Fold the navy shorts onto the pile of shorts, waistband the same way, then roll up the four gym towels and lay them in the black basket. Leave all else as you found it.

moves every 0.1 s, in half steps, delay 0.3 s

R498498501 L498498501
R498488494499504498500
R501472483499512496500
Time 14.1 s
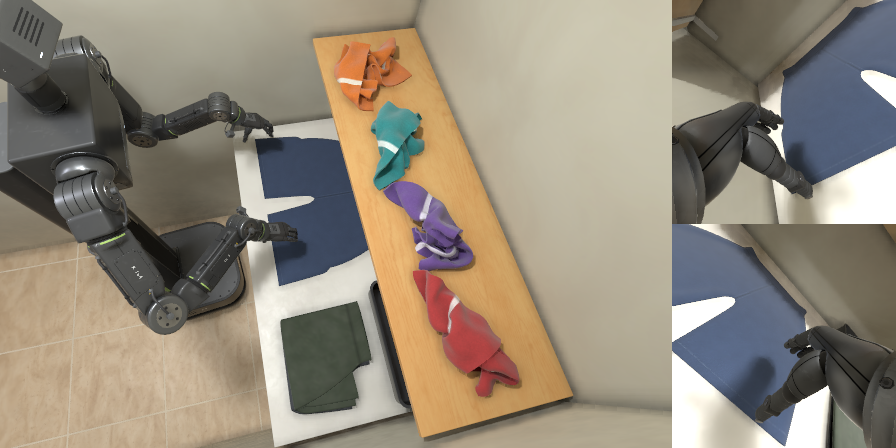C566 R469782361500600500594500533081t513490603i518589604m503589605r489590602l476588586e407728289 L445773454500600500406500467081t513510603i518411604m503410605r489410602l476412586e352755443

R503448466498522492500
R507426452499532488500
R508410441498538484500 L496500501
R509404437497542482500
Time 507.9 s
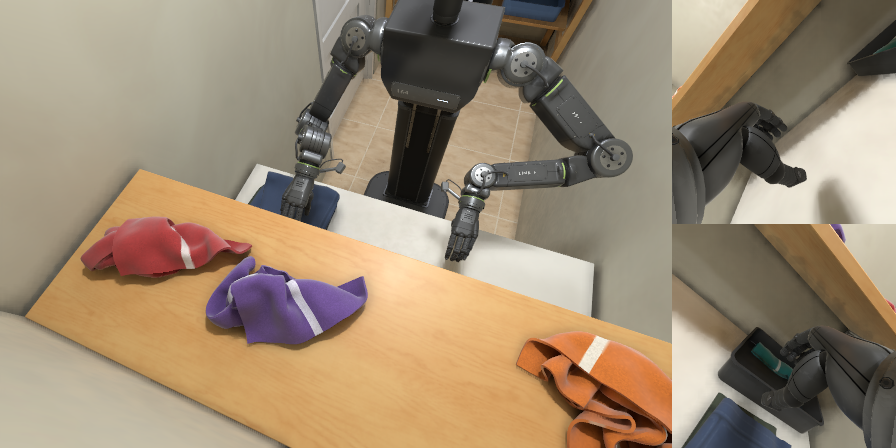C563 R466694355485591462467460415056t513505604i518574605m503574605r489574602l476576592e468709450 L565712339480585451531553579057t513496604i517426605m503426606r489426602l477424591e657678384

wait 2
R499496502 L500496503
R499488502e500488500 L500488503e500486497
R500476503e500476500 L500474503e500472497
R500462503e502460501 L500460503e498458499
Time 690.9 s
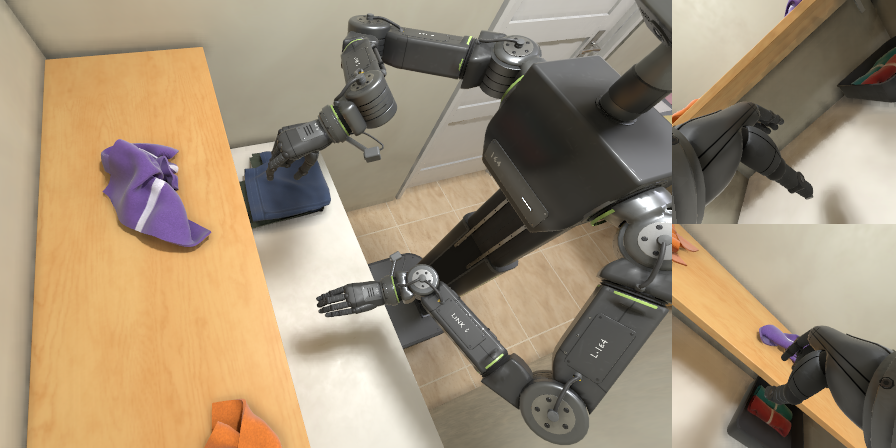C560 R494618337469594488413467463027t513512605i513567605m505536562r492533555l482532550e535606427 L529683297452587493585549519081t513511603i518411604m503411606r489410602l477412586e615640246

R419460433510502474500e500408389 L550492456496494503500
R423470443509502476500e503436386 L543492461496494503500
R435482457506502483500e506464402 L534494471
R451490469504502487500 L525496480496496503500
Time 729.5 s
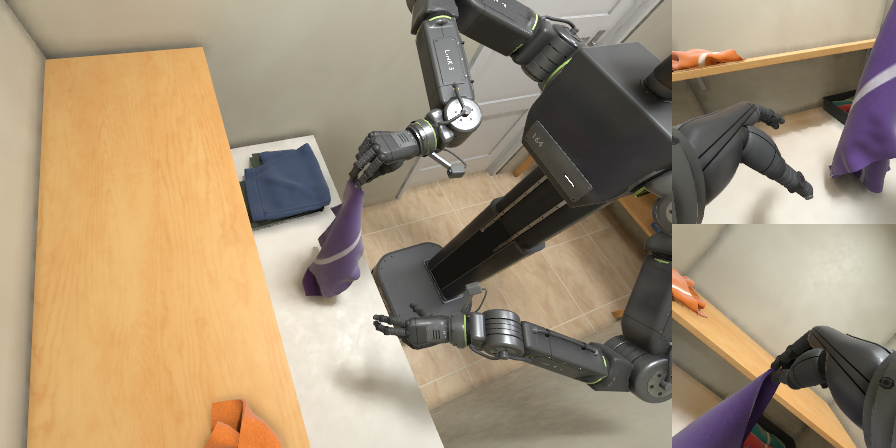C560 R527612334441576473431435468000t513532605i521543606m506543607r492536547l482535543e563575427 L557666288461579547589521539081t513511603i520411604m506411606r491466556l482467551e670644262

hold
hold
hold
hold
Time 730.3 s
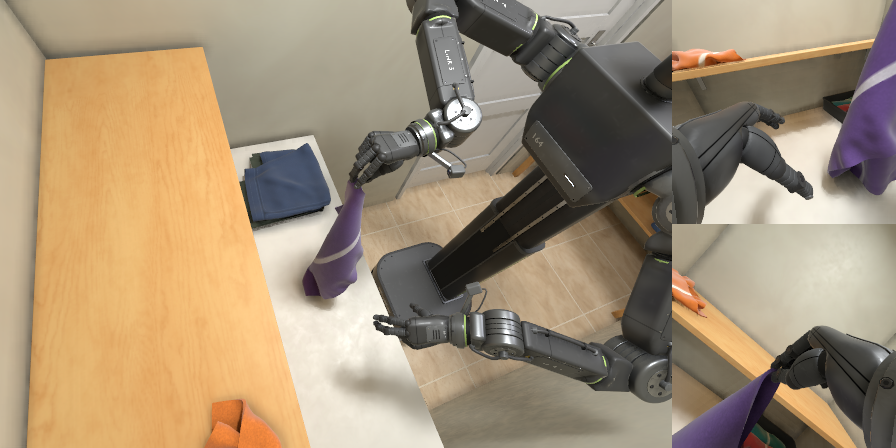C560 R527612334441576473431435468000t513532605i521543606m506543607r492536547l482535543e563575427 L557666288461579547589521539081t513511603i520411604m506411606r491466556l482467551e670644262

hold
hold
hold
hold
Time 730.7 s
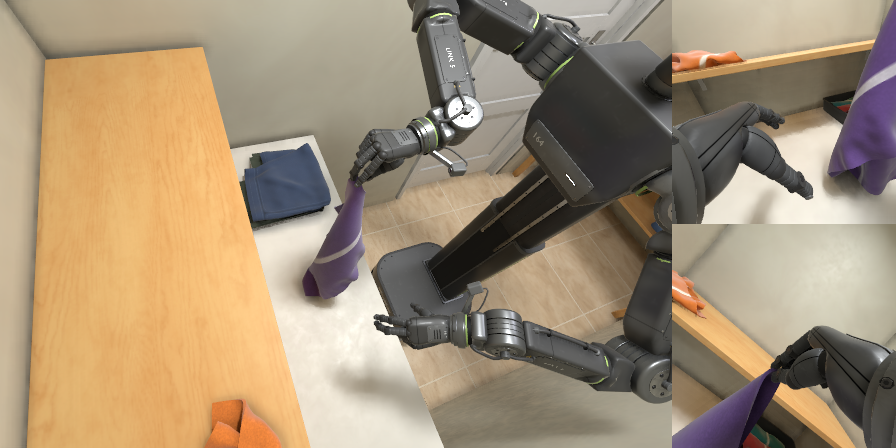C560 R528611334441576473431435468000t513532605i521543606m506543607r492536547l482535543e563574427 L558665288461579547589521539081t513511603i520411604m506411606r491466556l482467551e670643262

hold
hold
hold
hold
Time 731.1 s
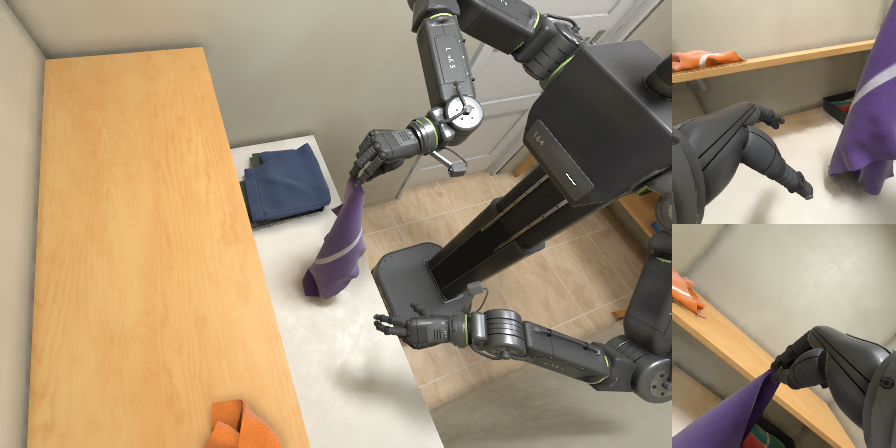C560 R527611334441576473431435468000t513532605i521543606m506543607r492536547l482535543e563574427 L558665288461579547589521539081t513511603i520411604m506411606r491466556l482467551e670643262

hold
hold
hold
hold
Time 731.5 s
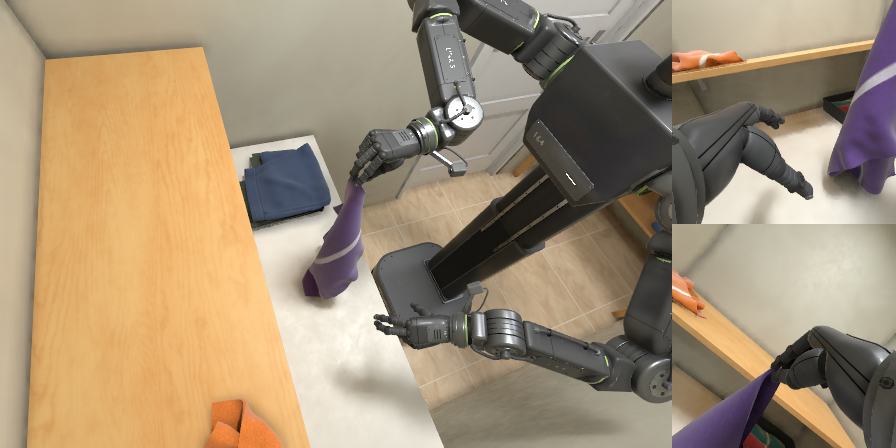C560 R528611334441576473431435468000t513532605i521543606m506543607r492536547l482535543e563574427 L558665288461579547589521539081t513511603i520411604m506411606r491466556l482467551e670643262

hold
hold
hold
hold
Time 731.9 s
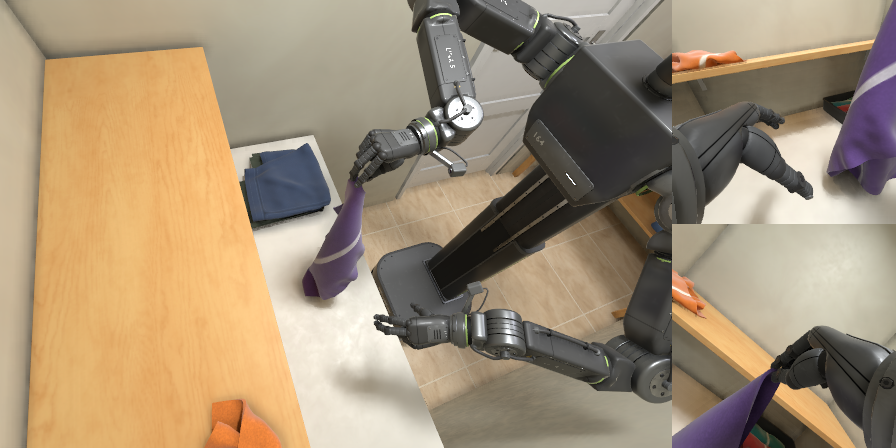C560 R527611334441576473431435468000t513532605i521543606m506543607r492536547l482535543e563574427 L558665288461579547589521539081t513511603i520411604m506411606r491466556l482467551e670643262

hold
R503492504501504494500 L502498502502498500500
R504486501502510488500 L504498501504498499500
R508478501503518481500e508466474 L508498499506496501500
R512472498505524477500e515448463 L512498498508494501500
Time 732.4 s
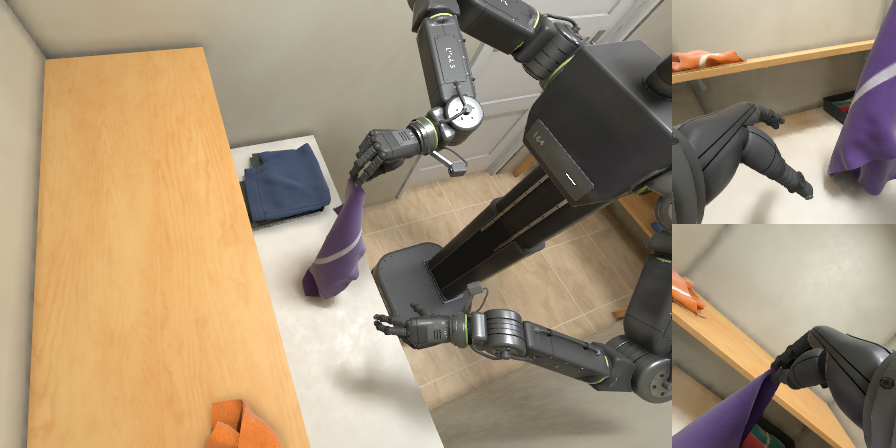C560 R527611334441576473431435468000t513532605i521543606m506543607r492536547l482535543e563574427 L558665288461579547589521540081t513511603i520411604m506411606r491466556l482467551e670643262

R514468498506528473500e522434456 L514498496508492501500
R514468498506528471500e525432454 L514498496510492501500
R512468500505530469500e528434455 L514498498510492501500
R512470500505530469500e530438455 L512498498510492501500
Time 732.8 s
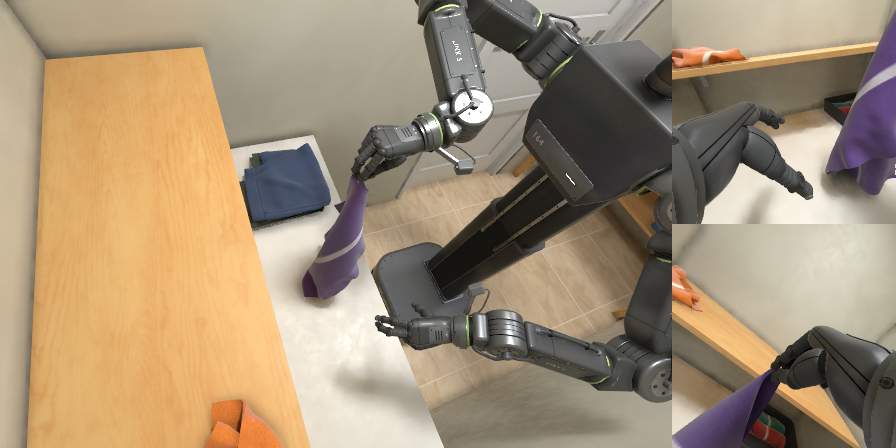C560 R528608334447582480422443474000t513532605i521543606m506543607r492536547l482535543e564569424 L558665287459577549588520542081t513511603i520411604m506411606r491466556l482467551e671643262

R512474502506530471500e532444455 L512498500510492501500
R512476500506528471500e532450455 L512496500510492501500
R512480500506528471500e532456455 L514496502510492501500
R510482501505528469500e532462455 L514496502510494501500
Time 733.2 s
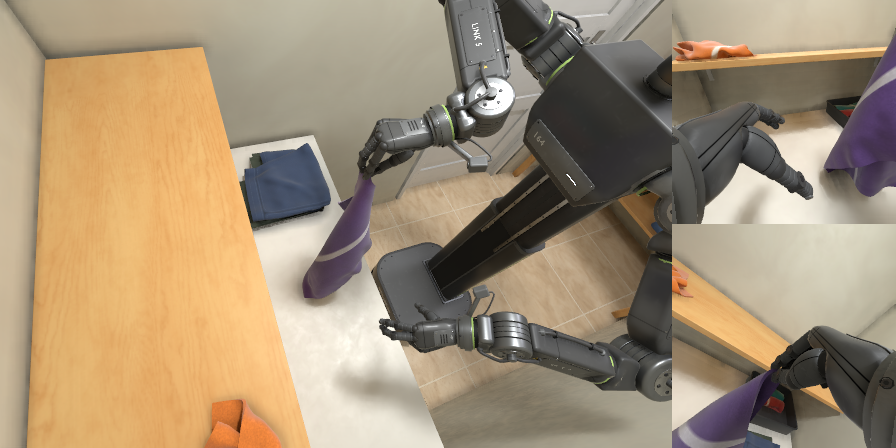C560 R530604334460591490410459486000t512532605i521543606m506543607r492536547l482535543e568559417 L560665287457574551586517547081t513511603i520411604m506411606r491466556l482467551e673644263

R512488500506530471500e530468455 L515498504510494501500
R510490502504530471500e528472455 L515498504510492501500
R512494502498532474500i492478488e526476460 L513496504510492501500
R512496502494532475500e525478464 L513498506510492501500
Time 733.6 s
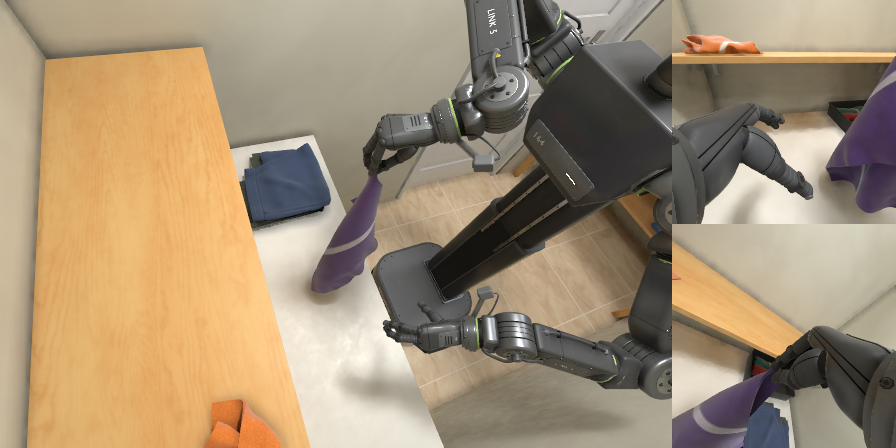C560 R532602333474597498403474500000t512532605i521542606m506543607r492536547l482535543e573551410 L562664287455571554584514552081t513511603i520411604m506411606r491466556l482467551e676645264

R512496502490532475500e524482468 L513496506510492501500
R511498504490534475500e524484468 L513498508510492501500
R513498504491534477500m496476483e522488470 L513498508508492501500
R513500504491534477500e522488468 L516496510508492501500
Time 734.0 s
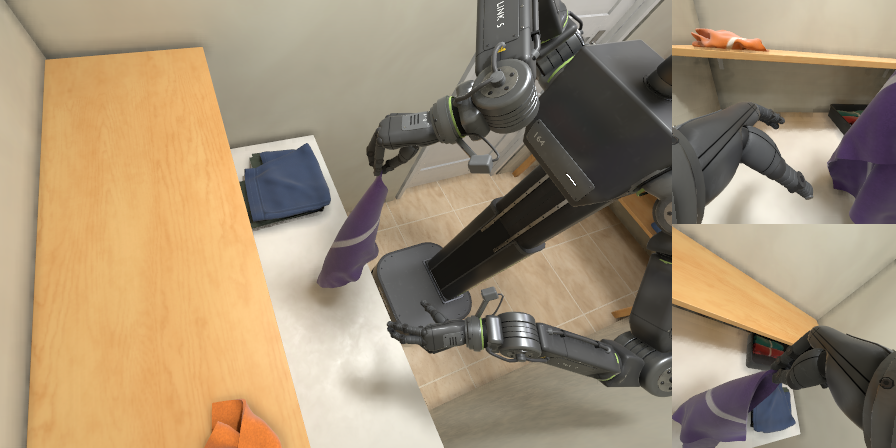C560 R534601333489599500402489517000t511532605i520542605m506543607r492536547l482535543e577547404 L564664287452568556582511556081t513511603i520411604m506411606r491466556l482467551e678646265

R513500504491534477500e520490471 L516496510509492503500
R511500504491534477500e520490471 L516496510509490503500
R511502504491532477500e520492471 L516498510509490503500
R511502504491532477500e520494471 L516498512509490503500
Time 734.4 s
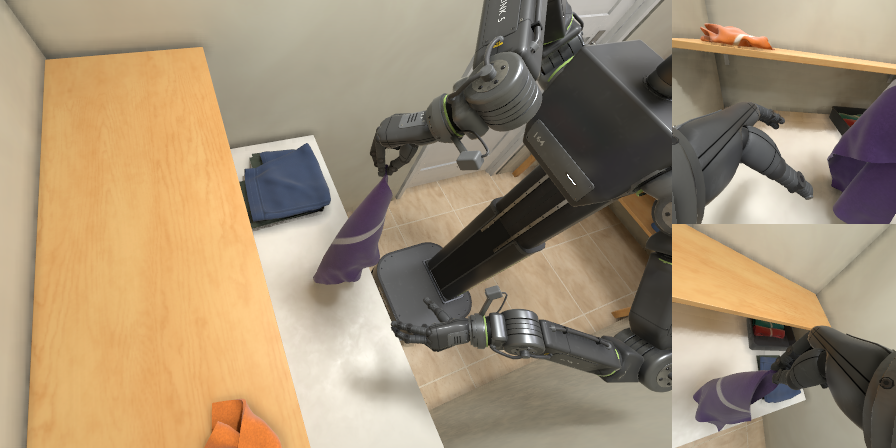C560 R537601333502600495407503536000t511532605i520541605m506543607r492536547l482535543e581544399 L566664288450565557579509560081t513511603i520411604m506411606r491466556l482467551e681648267

R511502506491532477500e520494473 L516498512509490503500
R511500506491534477500t509545470e518496473 L516496514509492503500
R511500506489536479500e519496475 L518496513509490503500
R509500507489536483500e517496479 L518496513509490503500
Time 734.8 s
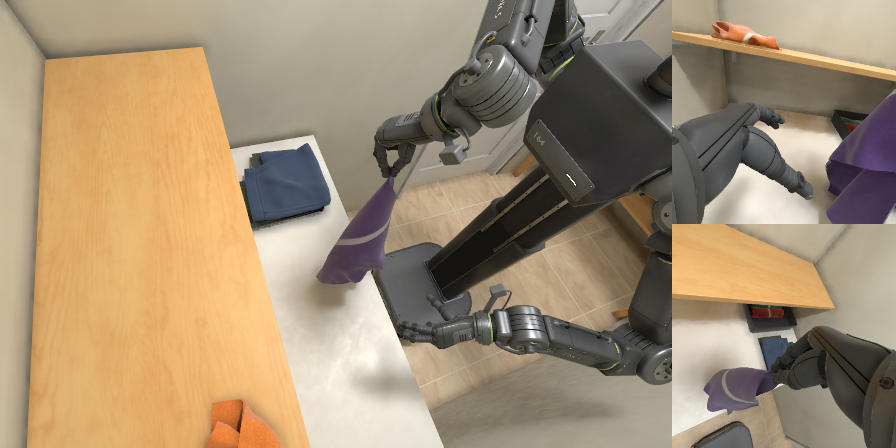C560 R539602333513599489416517552000t511532605i520541605m506543607r492536547l482535543e584542395 L568663289446561557576506565081t513511603i520411604m506411606r491466556l482467551e684650270

R509500509488538488500e514496484 L518498515509490503500
R509500509489538492500e509496491 L518496515507492503500
R510500511489540494500e507496495 L518498515509492503500
R510500511489540494500e504498497 L518496515509490503500
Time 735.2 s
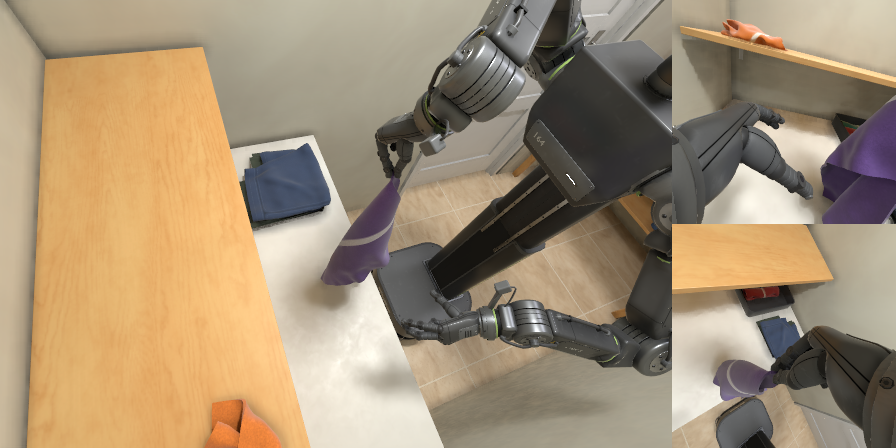C560 R540602333521596480430529565000t510531605i520540605m506543607r492536547l482535543e588541391 L571663290442558557572504569081t513511603i520411604m506411606r491466556l482467551e687653274

R509502509491540493500e502500498 L519496517509490503500
R509502509491540493500 L521496517509490503500
R509502509491540493500 L521496517507490503500
R511502508489540494500 L521498517509490503500
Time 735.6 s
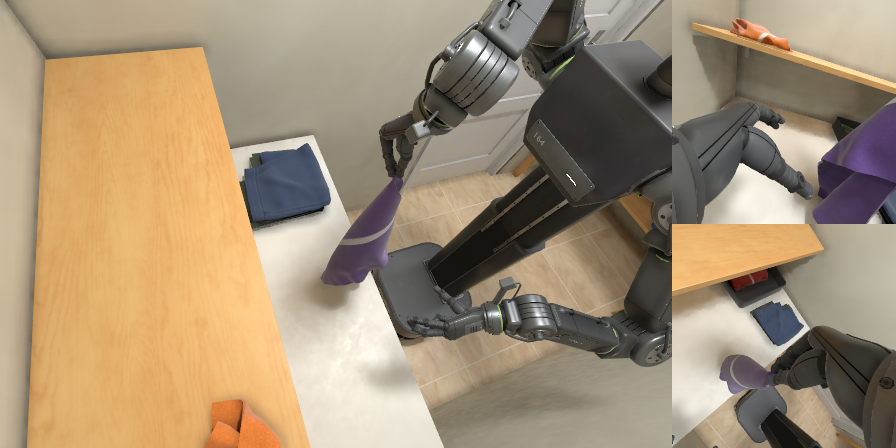C560 R541603334519593469447536577000t510531605i520540605m506543607r492536547l482535543e589540391 L573662292438554557568502573081t513511603i520411604m506411606r491466556l482467551e690655278

R509502509489540496500 L519496519509490503500
R509502509489540496500 L519496519509492503500
R509500509491538495500e488504514 L519496519506492501500
R507500507491534495500e484506517 L519496517506492501500
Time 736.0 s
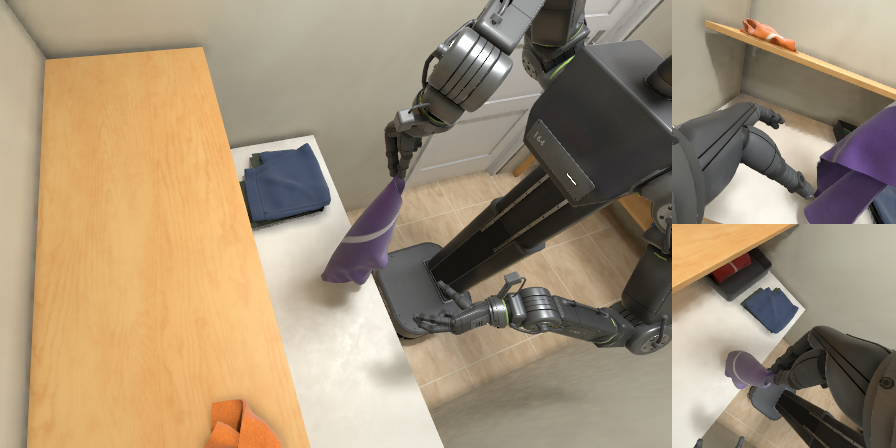C560 R543603334514591460467542585000t509532605i520540605m506543607r492536547l482535543e589539391 L576662294434551556564499577081t513511603i520411604m506411606r491466556l482467551e693658284

R507500505493526495500e484508517 L514498514
R505500505495520497500 L510498513504496501500
hold
L505498505
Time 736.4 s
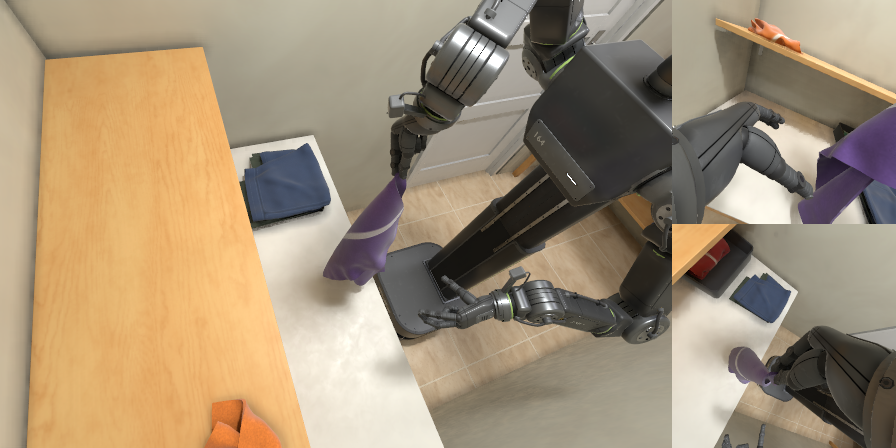C560 R543603334507588454486547587000t509532605i520539605m506543607r492536547l482535543e588539394 L579661297431548554561497579081t513511603i520411604m506411606r491466556l482467551e696660290

R503498504498502500500
hold
hold
hold
